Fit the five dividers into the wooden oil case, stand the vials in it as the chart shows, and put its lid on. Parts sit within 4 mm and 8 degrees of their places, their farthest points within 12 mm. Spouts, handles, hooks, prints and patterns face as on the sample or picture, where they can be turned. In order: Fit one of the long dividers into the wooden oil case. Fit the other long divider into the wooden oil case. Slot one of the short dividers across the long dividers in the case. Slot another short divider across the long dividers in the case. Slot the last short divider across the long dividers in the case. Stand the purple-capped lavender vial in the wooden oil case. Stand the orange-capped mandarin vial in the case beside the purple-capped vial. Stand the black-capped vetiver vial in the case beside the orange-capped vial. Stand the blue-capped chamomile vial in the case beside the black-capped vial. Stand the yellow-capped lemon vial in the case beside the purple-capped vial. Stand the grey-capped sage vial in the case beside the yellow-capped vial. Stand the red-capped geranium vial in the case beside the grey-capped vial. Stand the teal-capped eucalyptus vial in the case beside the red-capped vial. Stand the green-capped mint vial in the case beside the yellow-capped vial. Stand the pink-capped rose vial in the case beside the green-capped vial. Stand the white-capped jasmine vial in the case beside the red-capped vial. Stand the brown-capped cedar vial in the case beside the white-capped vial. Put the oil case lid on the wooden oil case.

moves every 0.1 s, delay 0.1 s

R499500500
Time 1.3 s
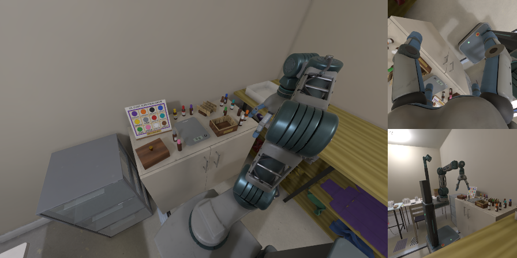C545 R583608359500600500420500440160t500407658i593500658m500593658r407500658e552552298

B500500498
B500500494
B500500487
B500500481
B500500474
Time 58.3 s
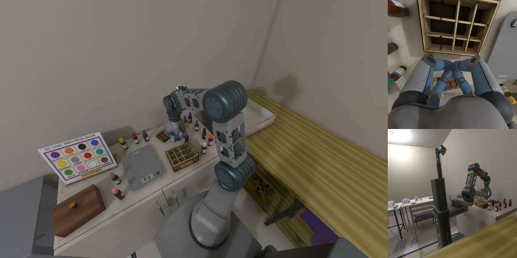C545 R472653384494600504401493514010t500485655i513500654m500514655r487500654e517558334

R485504555505490502500
R485506555505490502500
R485507554505490503500
R486508550504491503500e487524532
R490508538504493502500
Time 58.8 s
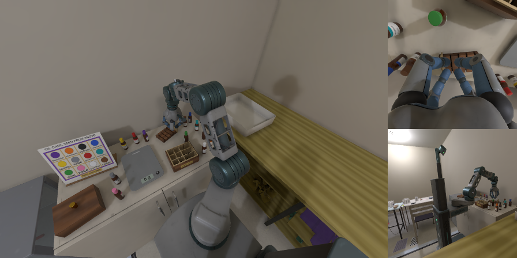C545 R464656413489599509401489496020t500480657i520500657m500519658r480500657e508568352

R494508524503496502500
R496504511502498501500
hold
hold
R500500500
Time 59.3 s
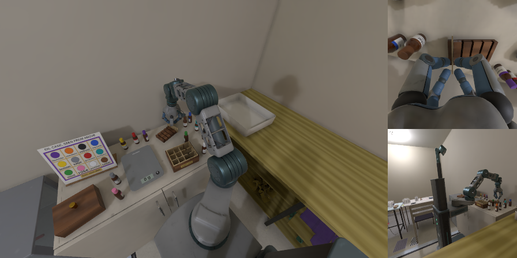C545 R461658422487599511401488489020t500480657i520500657m500519658r480500657e506572356

hold
R500503500
R500508500
R500513500
R500516501
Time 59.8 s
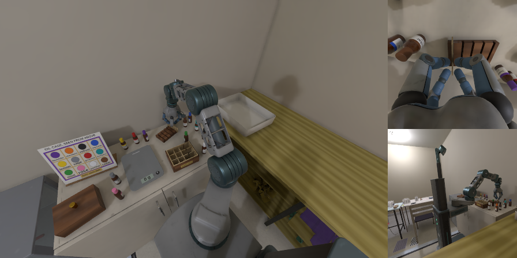C545 R461661422487599511401488490020t500480657i520500657m500519658r480500657e506573357

R500515500t500504500i495500500m500495500r504500500
R500510500
R500505500t500504500i495500500m500494500r504500500
Rt500504500i495500500m500494500r504500500
Rt500504500i495500500m500494500r504500500
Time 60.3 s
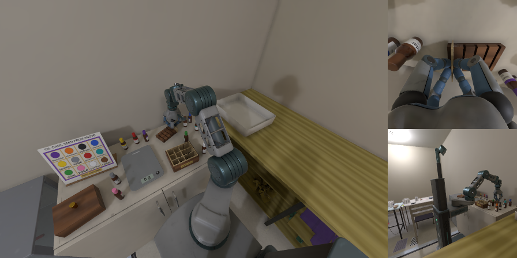C545 R461666422487599511401488490011t500484657i515500658m500514658r484500657e505574358

Rt500500501i497500500m500500499r499500500
Rt500509495i485500491m500484490r515500492
Rt500519487i471500479m500470478r529500480
Rt500526482i462500469m500461469r539500470
R500499500t500523484i464500471r536500472
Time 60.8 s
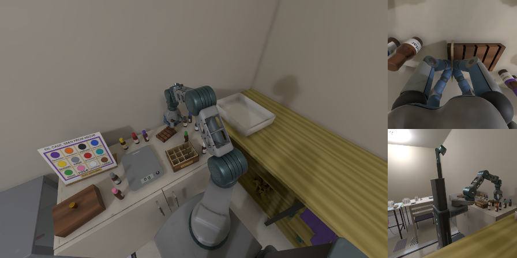C545 R461666422487599511401488489003t500489655i511500656m500511656r488500656e505574358

R500492500i465500471m500463471r534500473
R501485499
R503477495500501500500
R505473489500502500500
R510472479500504500500
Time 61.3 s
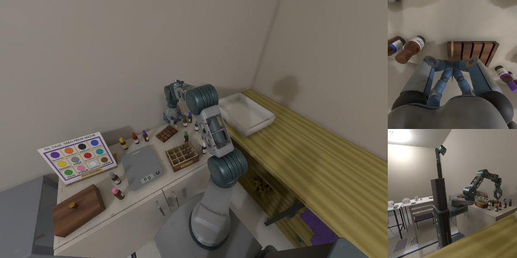C545 R463657420487598511401488491003t500489655i511500656m500510656r489500656e507570354

R516475468500507500500
R521481460500508500500
R523486455499509500500
R524491453499510500500
R524494452499510500500
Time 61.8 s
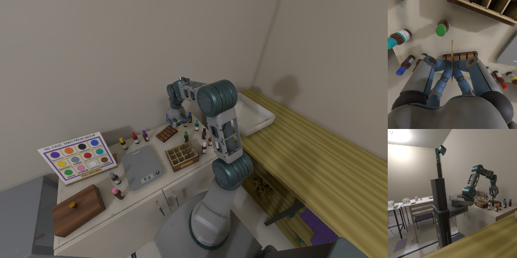C545 R473648399488598514401487506003t500489655i511500656m500510656r489500656e519558335

R525496452499509500500
R525499452499509499500
R525501452499510499500
R523503453499510500500
R520505460499508500500
